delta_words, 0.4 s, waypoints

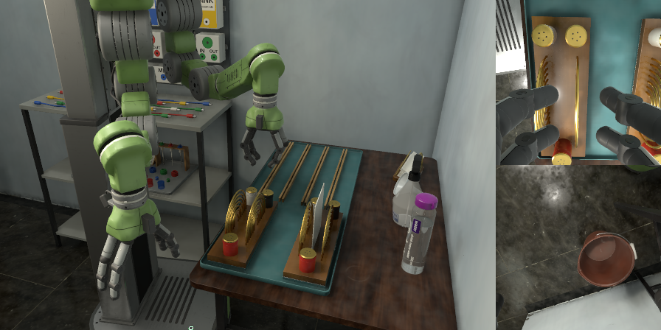R -210 544 644, 0 100 0, 61 0 79, 126, tips 18 -74 147, 18 74 147, -18 74 147, -18 -74 147. L 40 491 1010, 0 100 0, 94 0 -33, 32, tips 18 24 146, 18 -24 147, -18 -24 147, -18 23 146. Base. Camera 698, 0 45 89, 100 1 0

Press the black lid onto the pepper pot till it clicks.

done
